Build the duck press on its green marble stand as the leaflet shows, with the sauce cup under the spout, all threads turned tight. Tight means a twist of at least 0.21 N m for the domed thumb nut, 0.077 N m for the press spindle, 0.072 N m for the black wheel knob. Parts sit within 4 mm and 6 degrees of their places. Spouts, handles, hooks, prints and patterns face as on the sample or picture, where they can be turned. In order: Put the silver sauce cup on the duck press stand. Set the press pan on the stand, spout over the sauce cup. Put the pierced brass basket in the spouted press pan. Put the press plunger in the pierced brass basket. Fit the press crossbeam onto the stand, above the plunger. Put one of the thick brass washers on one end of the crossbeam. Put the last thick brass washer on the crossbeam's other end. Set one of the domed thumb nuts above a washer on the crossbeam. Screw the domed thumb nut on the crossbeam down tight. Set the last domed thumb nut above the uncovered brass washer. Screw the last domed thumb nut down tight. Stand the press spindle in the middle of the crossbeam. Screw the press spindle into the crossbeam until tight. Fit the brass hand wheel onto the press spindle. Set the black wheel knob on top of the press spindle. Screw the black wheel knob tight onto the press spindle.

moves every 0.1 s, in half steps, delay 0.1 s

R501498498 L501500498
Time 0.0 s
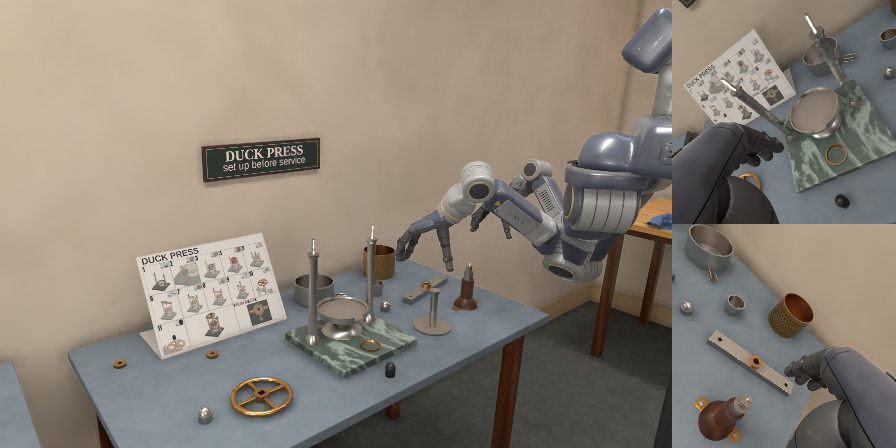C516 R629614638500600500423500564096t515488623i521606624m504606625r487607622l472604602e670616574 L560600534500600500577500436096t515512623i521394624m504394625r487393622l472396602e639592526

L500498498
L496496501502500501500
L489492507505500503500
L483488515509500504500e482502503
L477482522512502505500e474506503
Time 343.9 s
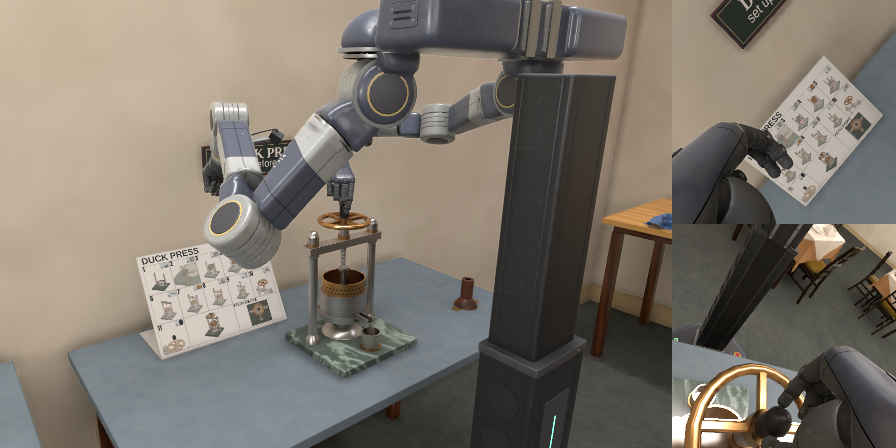C516 R512583588500600500525500403015t515526624i515568626m507544574r490541566l479539560e572526588 L446570531500600501537501407054t515488624i524418625m506419625r490460566l479461559e471555440

R504498499500518500500t501512497i502488496m500500497r500500497l500500497
R504498499500550500500t502519494i503482493l501500497
R504498499500584500500t502520494i503482494m500500497r500500497
R506498499500600502500t502521494i503481494m500500497r500500497l501501498e601546509
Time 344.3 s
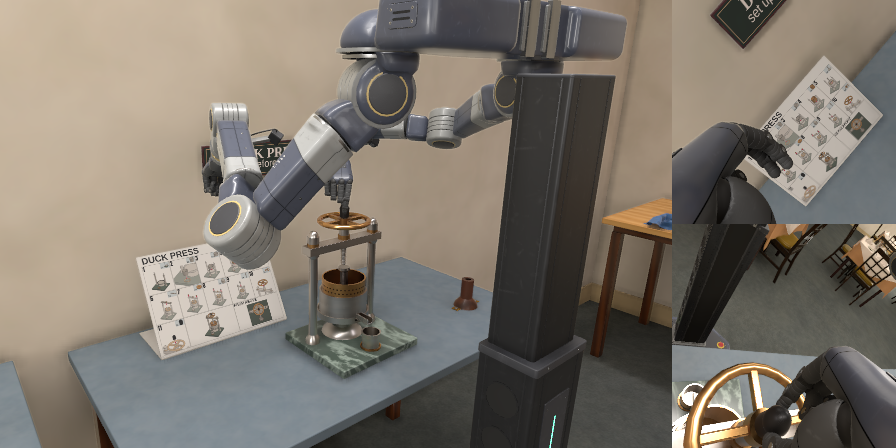C516 R512583588501600500496500400010t515528624i516564625m507544571r490540563l479539557e578529589 L446570531500600501537501407054t515488624i524418625m506419625r490460566l479461559e471555440

R506498499500602502500m500500497l501501498
R505498497498602500500t503520494m500500497r500500497l500500498e595542490
R503498497498602500500m500500497r500500497l500500498
R503498497500600500500
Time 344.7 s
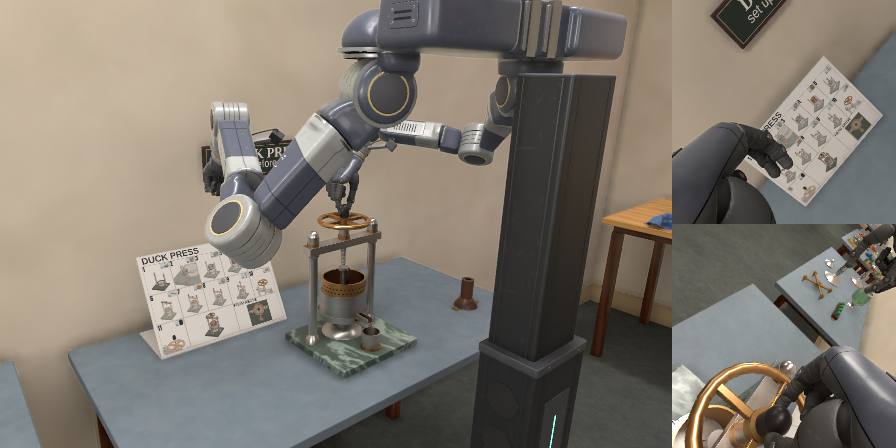C516 R512583588500600500427500431010t514529624i517565625m507544567r490540560l479540555e600539590 L446570531500600501537501407054t515488624i524418625m506419625r490460566l479461559e471555440

R503498495500598500500t505519494m500500497r500501497l500501498
R503498495500594500500
R503498495500592500500
R503498495500594500500m500501498r500501499l500501498
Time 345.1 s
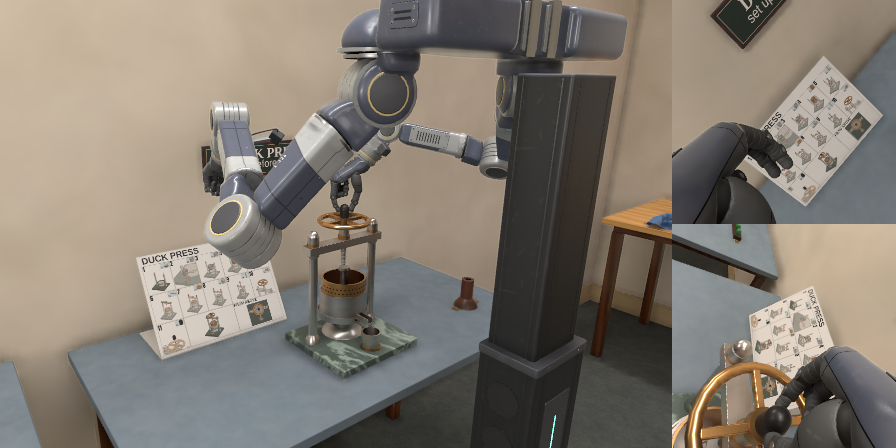C516 R512583588500600500400500498010t514529624i517565625m507544564r490541557l478541552e613546584 L446570531500600501537501407054t515488624i524418625m506419625r490460566l479461559e471555440

R500498494500596500500
R500498494502598500500e454528481
R501498496501600498500t505519494r499501499
R499498496501602498500
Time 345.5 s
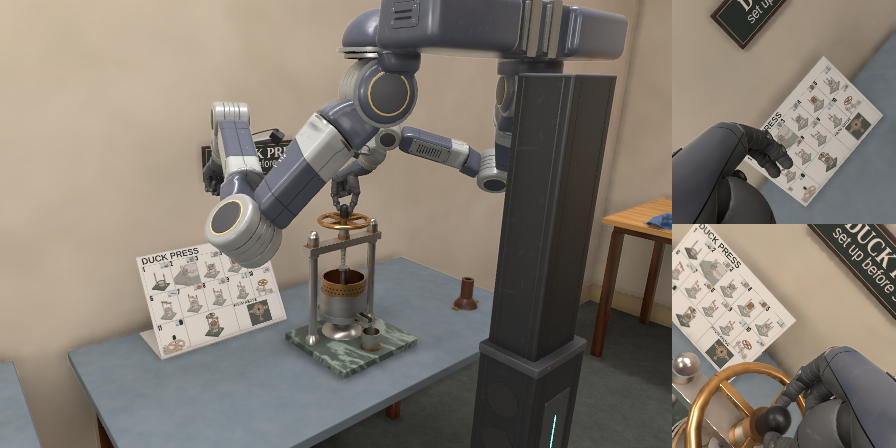C516 R512583588499600499425500566010t515529624i517565625m507545563r490542556l478542551e610554578 L446569532500600501537501407054t515488624i524418625m506419625r490460566l479461559e471555440

R499498496501602498500e404506489
R499498496501590498500
R499498496501572498500
R499498496502544500500
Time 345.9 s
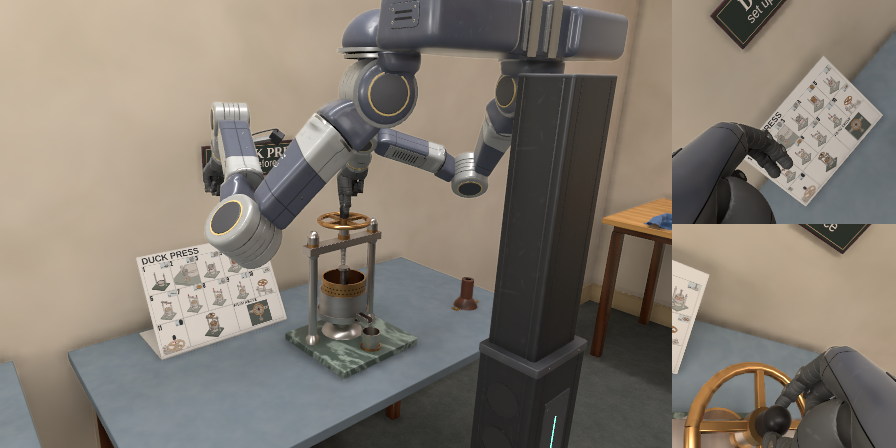C516 R512583588499600499480500598011t515529624i517564625m507545563r490543556l478542551e592556575 L446570531500600501537501407054t515488624i524418625m506419625r490460566l479461559e471555440

R500498498502518500500
hold
hold
R500498498500498498500t505519494i501482493
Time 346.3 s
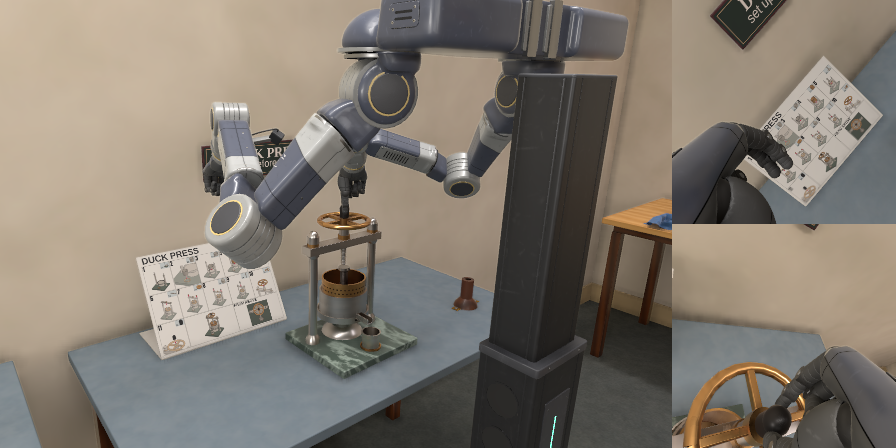C516 R512583588499600500501500600011t515529624i517565625m507545563r490543556l478542551e586556573 L446569531500600501537501407054t515488624i524418625m506419625r490460566l479461559e471555440

R500498498500496498500t502509498i500491498
R500498498500494498500t499500500i501500500
R500498498501490498500t499498500i501502500
R500498498502480500500t500497500i502503500e513494509
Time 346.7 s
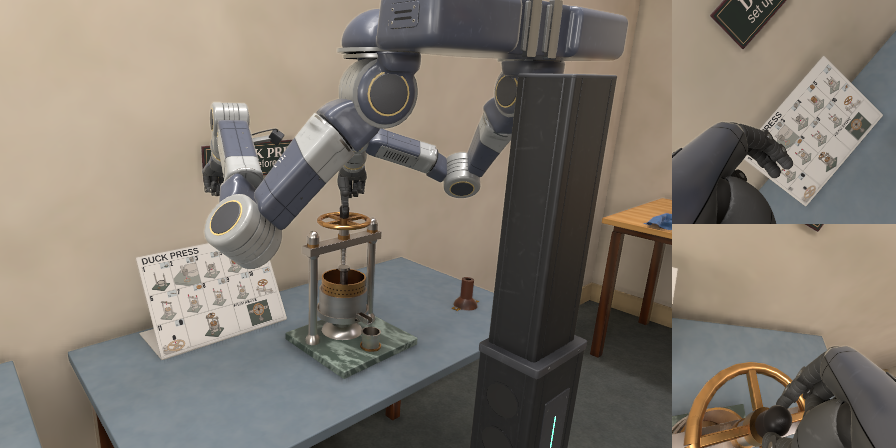C516 R512583588499600499499501600012t515528624i516565626m507545563r490543556l478542551e586556573 L446570531500600501537501407054t515488624i524418625m506419625r490460566l479461559e471555440

R501498498500448500500t501497500i501503500
R504500499500416498500e578500515
R506500499500402500500t500498500i499501500m500499503r500499502l500499502
R506498499500398500500m500499506r500499504l500499503e585488517
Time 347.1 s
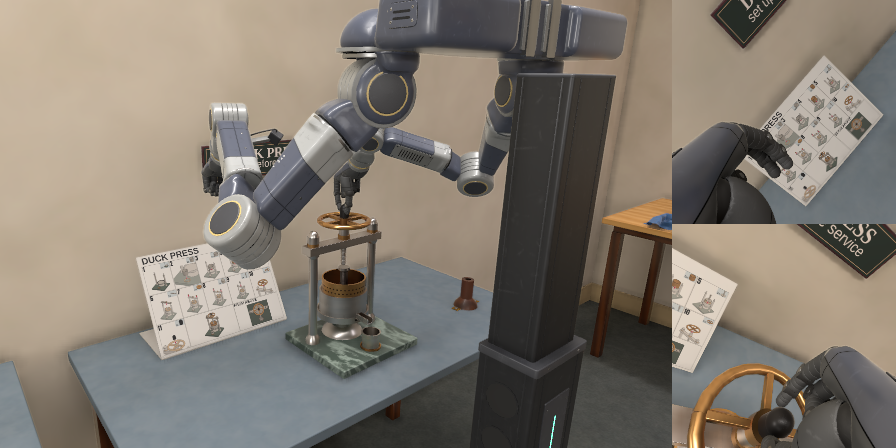C516 R511583588500600500453500588017t515525624i517569626m507545563r490543556l478542551e596556576 L446570531500600501537501407054t515488624i524418625m506419625r490460566l479461559e471555440

R504500499500398500500i498501500m500500507r501497505l501498506 L504498499
R502500500500398502500m499500506r500499506l500499504e558464526
R502498500500402502500m499500505l500500502
R502498501500406500500m500499504r500501503l500500502
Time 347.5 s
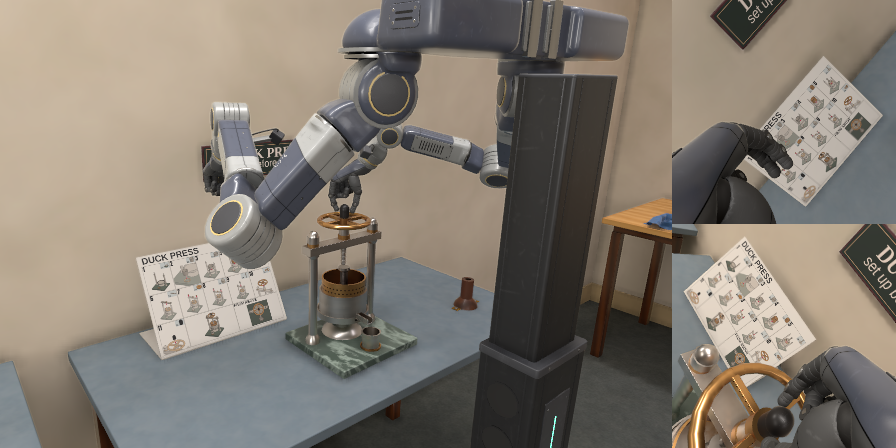C516 R512583588500600500405500530018t515524624i515570626m506544571r490540562l478540556e612551580 L446569531500600501537501407054t515488624i524418625m506419625r490460566l479461559e471555440

R502500500500406500500m500500502r500500502
R502498500499406502500m500500502r500500502
R502498500498406500500l501500502
R500498498500402500500r500500501
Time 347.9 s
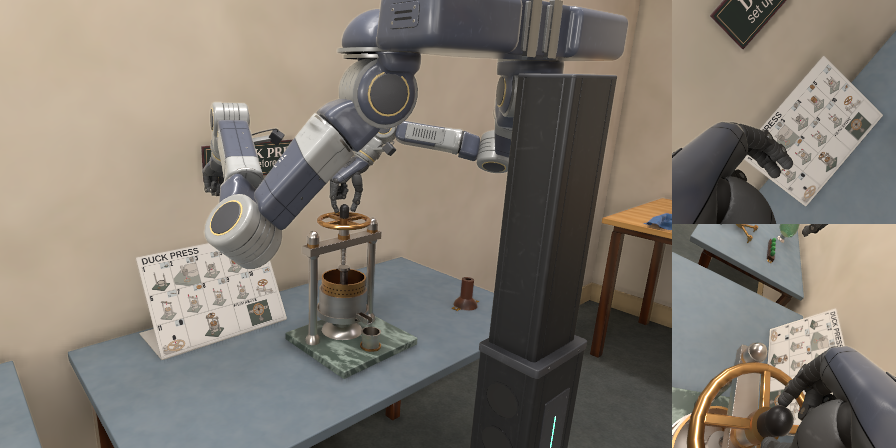C516 R512583588500600500405500469018t515524624i515570626m506543573r490540565l478540558e611543587 L446570531500600501537501407054t515488624i524418625m506419625r490460566l479461559e471555440

R500498498500398502500
R501498498500396502500l500499501e403454517
R501498498500398500500
R501498498500398500500
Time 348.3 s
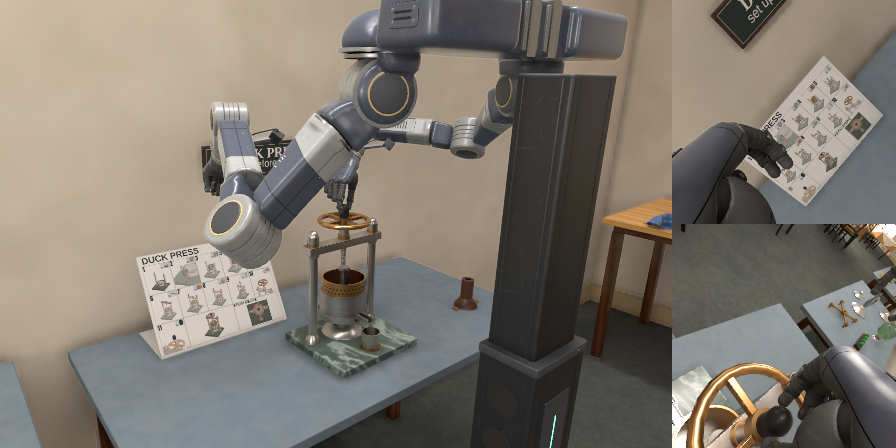C516 R512583588500600500453500412018t515524624i515570626m506543574r490540566l479539559e594535591 L446570531500600501537501407054t515488624i524418625m506419625r490460566l479461559e471555440

R501498498500410500500
R503498497502430500500e426464486
R504500499502456500500
R504500501500482500500
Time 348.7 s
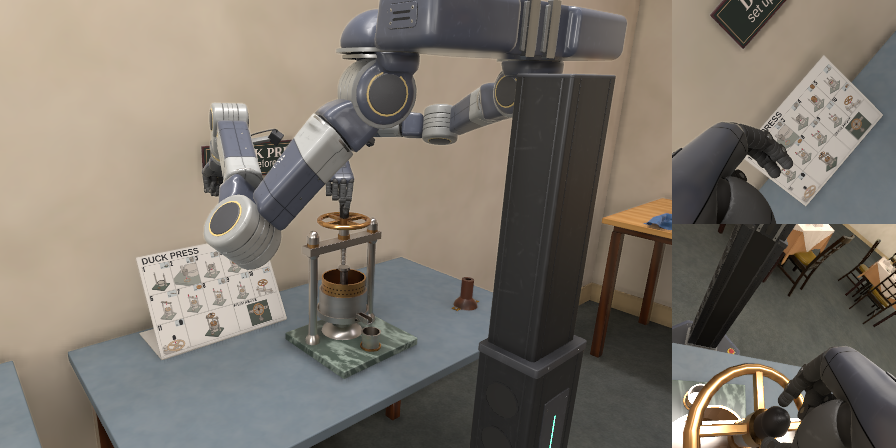C516 R512582588500600500518500402018t515524624i515570626m506543574r490540566l478539560e574526589 L446570531500600501537501407054t515488624i524418625m506419625r490460566l479461559e471555440

hold
hold
hold
hold
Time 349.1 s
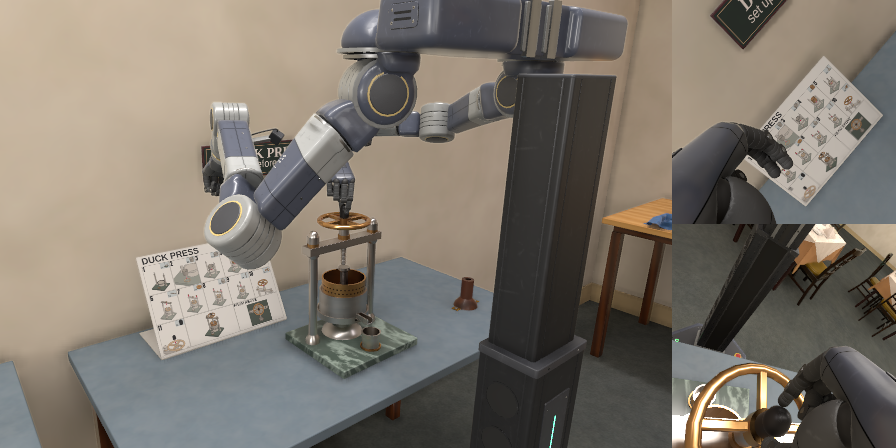C516 R512583588500600500526500403018t515524624i515570626m506543574r490540566l478539560e572525588 L446569531500600501537501407054t515488624i524418625m506419625r490460566l479461559e471555440

R503500497500502502500t500505500i500494500
R505500497502506501500t500506500i500493500
R505498497502510500500t500507499i500493498m500500499r500500499l501500499
R503498497500518500500t501513497i501488496m500500497r500500497l501500497
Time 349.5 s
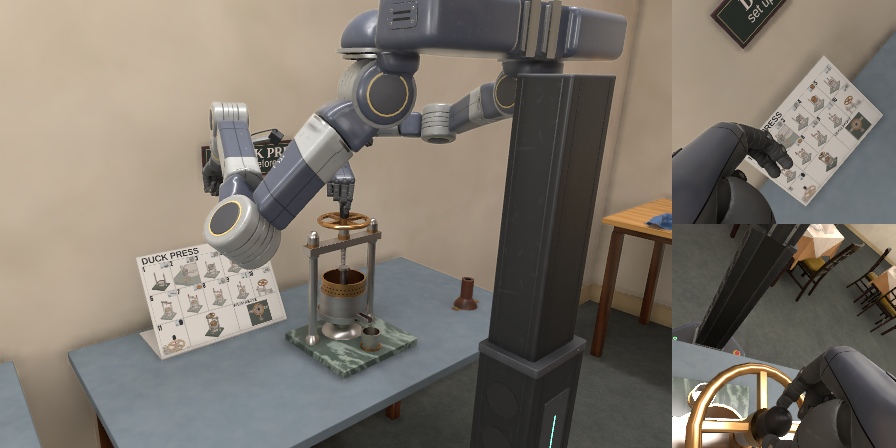C516 R512583588500600501523501403013t515526625i515566626m506543574r490540566l478539560e573526588 L446570531500600501537501407054t515488624i524418625m506419625r490460566l479461559e471555440

R504500499498550500500t503521493i503482493
R504498499500584500500t503521493i503482494m500500497r500500497l501500497e582534514
R506498499500598502500t503521493i503481494m500500497r500500497l501501497
R505498497500600502500m500500497e601544499
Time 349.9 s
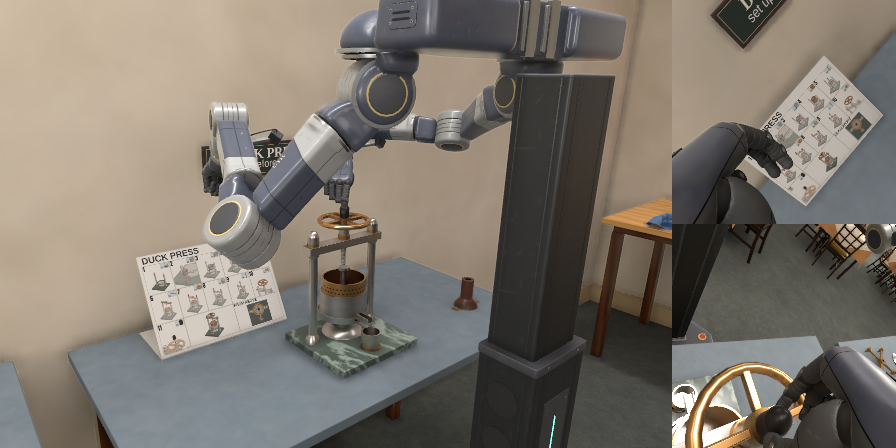C516 R512583588500600501477501403010t514529624i516564625m506544571r490540562l479539556e584530591 L446570531500600501537501407054t515488624i524418625m506419625r490460566l479461559e471555440

R505496497498602500500m500500497r500500497l500500498
R503498497498602500500m500500497r500500497l500500498e589536483
R503498497500600502500
R503496497500598502500m500500497r500501498l500501498
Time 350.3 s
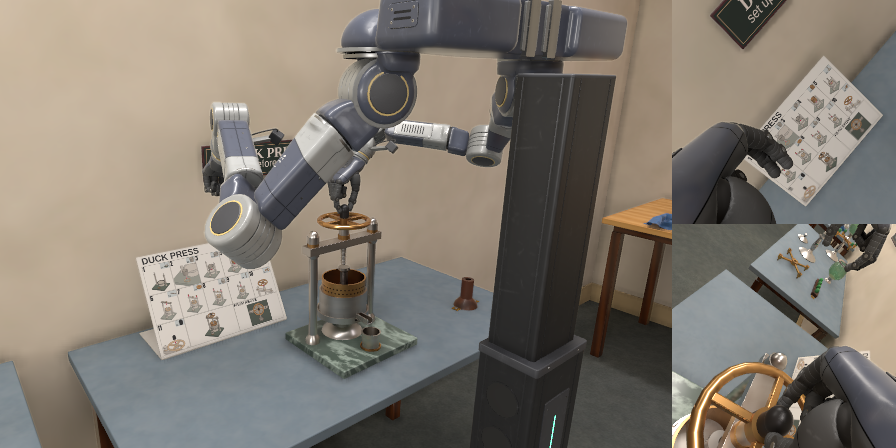C516 R512583588500600500415500447010t514529624i515565625m506544567r490540559l479539553e605539589 L446570531500600501537501407054t515488624i524418625m506419625r490460566l479461559e471555439

R503498497500596500500
R503498495500594500500
R503498495502594500500t504519494m500501498r499501499l500501499
R503498495502594500500
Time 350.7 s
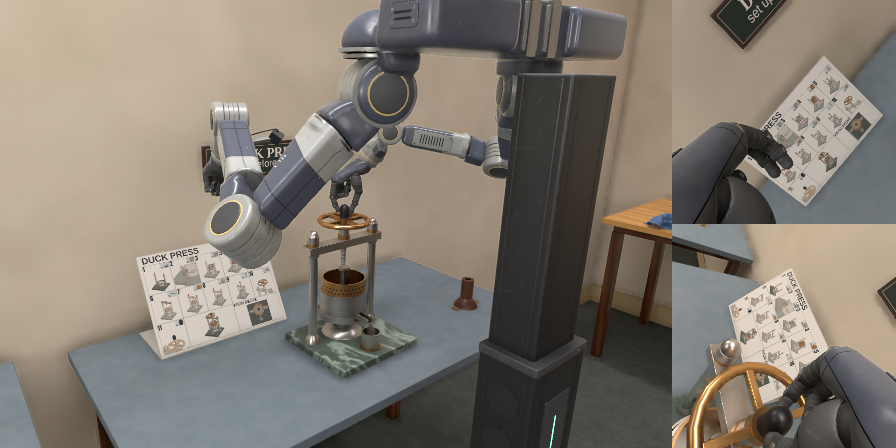C516 R512583588500600500401500517010t514529624i515565625m506544565r490541557l479540552e615546584 L446570531500600501537501407054t515488624i524418625m506419625r490460566l479461559e471555440

R501498496500598500500e451534479
R501496498500600500500r500501499l500501499
R501496498501602498500
R501498498501602498500e402506488
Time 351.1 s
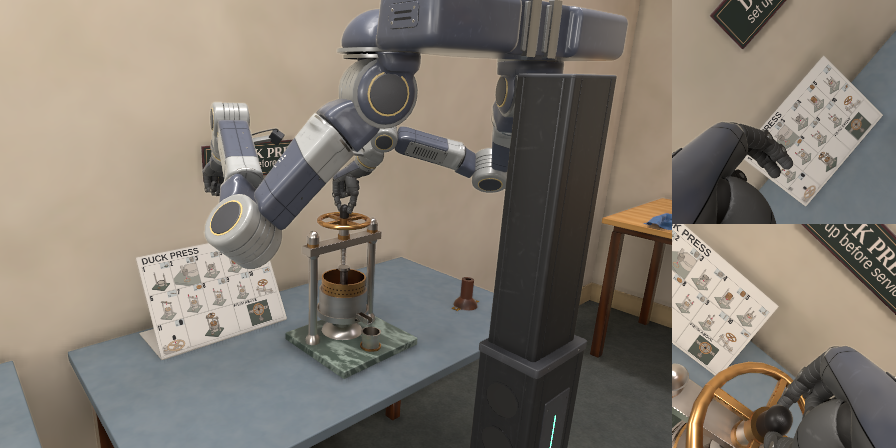C516 R512583588499600499439500579010t515529624i515565625m506545563r490542556l478542551e606554579 L446569531500600501537501407054t515488624i524418625m506419625r490460566l479461559e471555440

R501496498502590500500
R501496498501572498500
R503496497501546498500
hold
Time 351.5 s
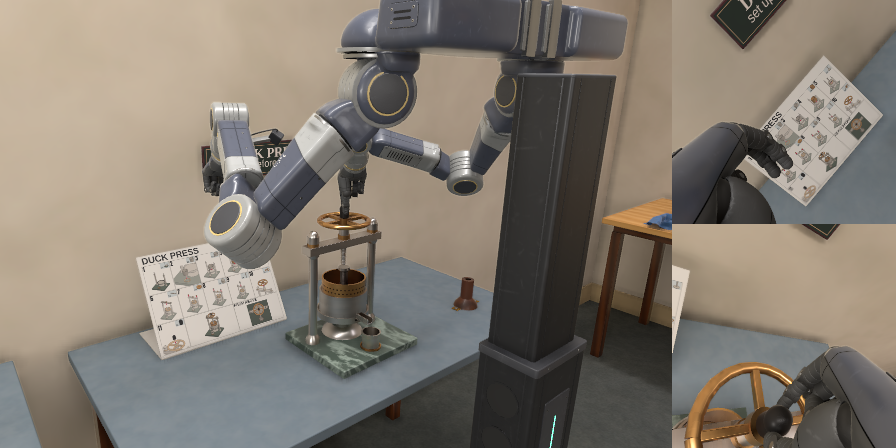C516 R512583588499600500496500600010t514529624i515565625m506545563r490542556l478542551e589555575 L446570531500600501537501407054t515488624i524418625m506419625r490460566l479461559e471555440

R503496497
hold
Rt503519494r500501500
Rt501509498i501491498
R501498498500498500500t499500500i500501500r500499500
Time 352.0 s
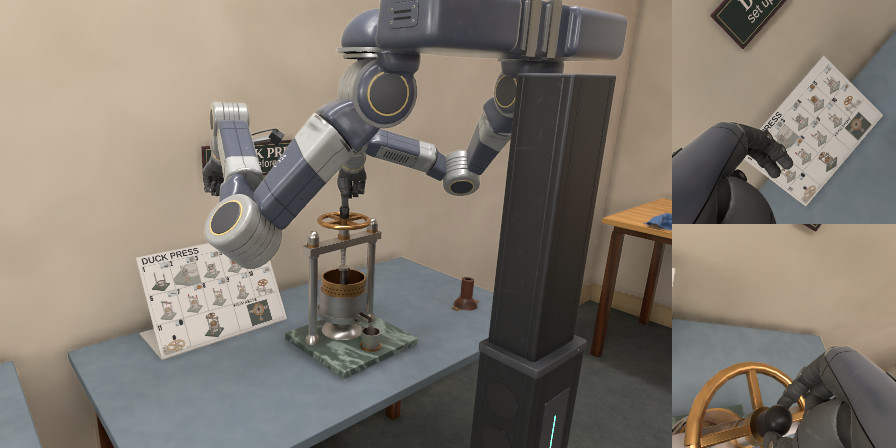C516 R512583588500600501500499600011t515529624i515565625m506545563r490542556l478542551e586555574 L446570531500600501537501407054t515488624i524418625m506419625r490460566l479461559e471555440

R501498498500492500500t500498500i500502500r500499500
R503498497500488500500t500497500i500502500
R504498499500464500500t500496500i500502500e535496514
R502500500500426500500t500497500
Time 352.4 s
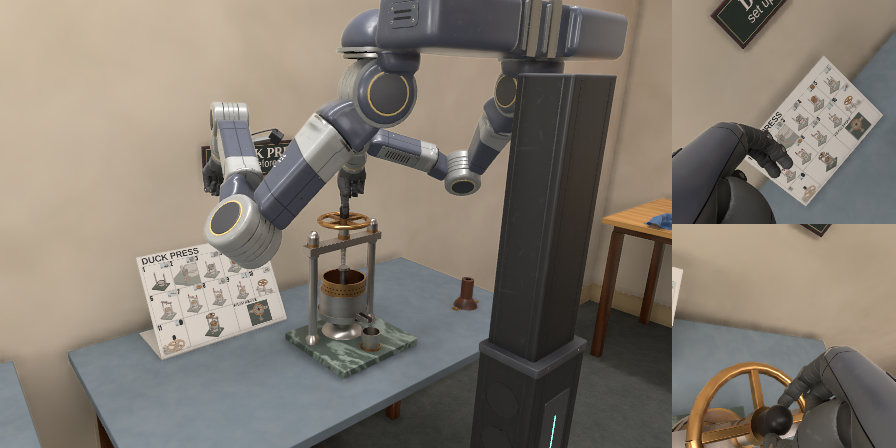C516 R512583588500600501494499600014t514527624i515568626m506545563r490542556l478542550e587555575 L446569531500600501537501407054t515488624i524418625m506419625r490460566l479461559e471555440

R504500499500402500500i500501500e591494518
R506498499500396500500m500499503r500499502l500499502
R506498500500394500500m500499507r500499503l500499503
R504498499500394500500m500498507r500499507l501498506e567462526
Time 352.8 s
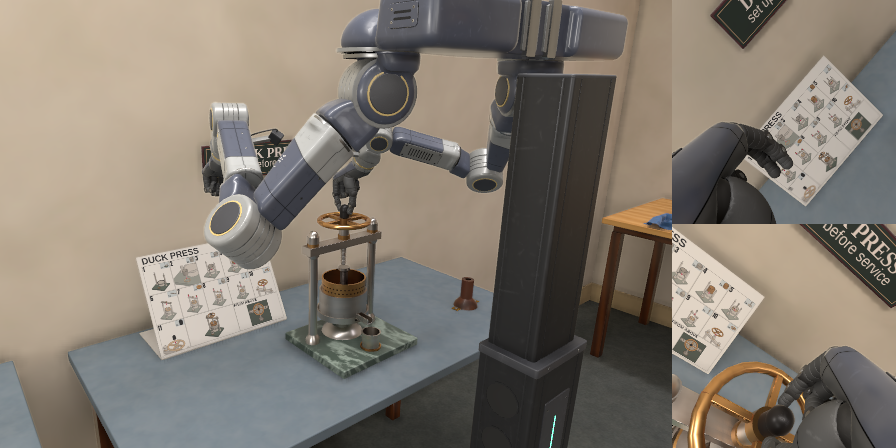C516 R512583587500600501434500575018t514524624i515570626m506544564r490542556l478542551e605554579 L446570531500600501537501407054t515488624i524418625m506419625r490460566l479461559e471555440

R502498500498400500500t501499500r500499506l501499503
R500498500498404500500m500499503
R500498500499408502500m500501503r500500502l500500502
R500496502499410502500m500501503r500500502
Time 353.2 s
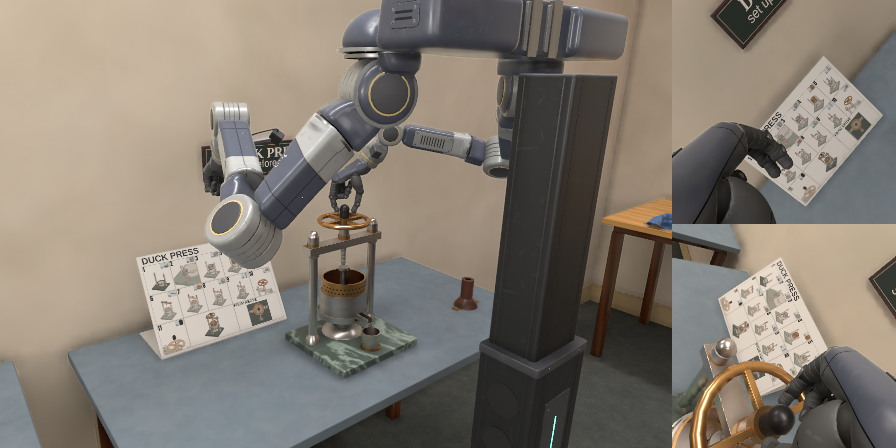C516 R512583587501600501400501508018t515524624i515570626m507542571r490540563l479540556e615545585 L446569531500600501537501407054t515488624i524418625m506419625r490460566l479461559e471555440

R502496500500408502500r500500502
R501498498500402500500m500501502l500500502
R501500498500396500500
R500498498500394502500e403458517
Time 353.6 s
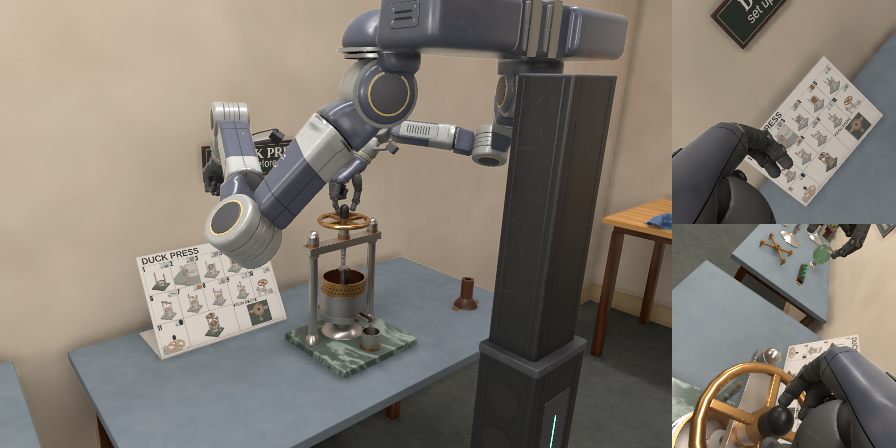C516 R512583588501600500419501441018t515523624i515570626m507543573r490540565l478540558e606539590 L446569531500600501537501407054t515488624i524418625m506419625r490460566l479461559e471555440

R500498498500396500500l501499501
R501498498502396500500
R503498497500398500500e391454485
R504498499500414500500
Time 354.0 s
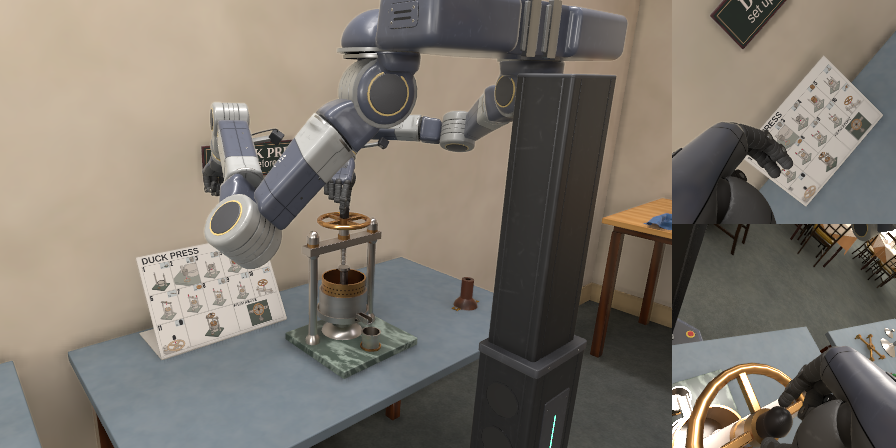C516 R512583588500600500487500401019t515523624i515570626m507544574r490540566l479539559e584530591 L446570531500600501537501407054t515488624i524418625m506419625r490460566l479461559e471555440

R502498500500438500500
R504500499502466500500
hold
hold
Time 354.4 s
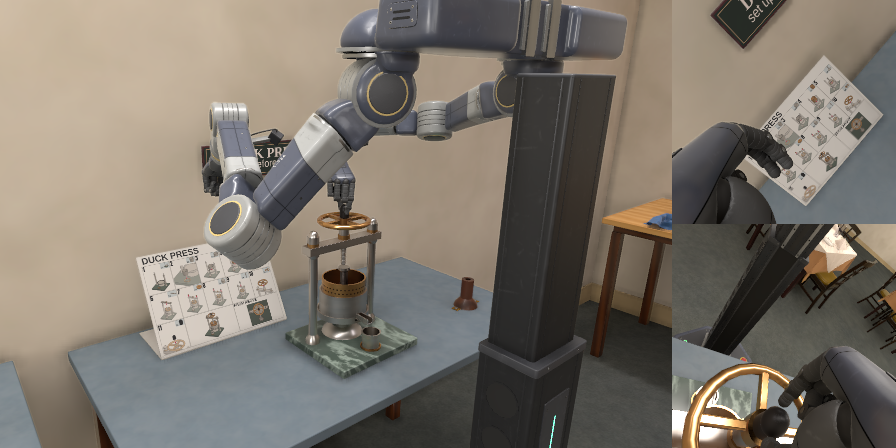C516 R512583587500600500535500406019t515523624i515570626m507544574r490540566l479539560e570524587 L446570531500600501537501407054t515488624i524418625m506419625r490460566l479461559e471555439

hold
hold
hold
Rt500504501i501494500
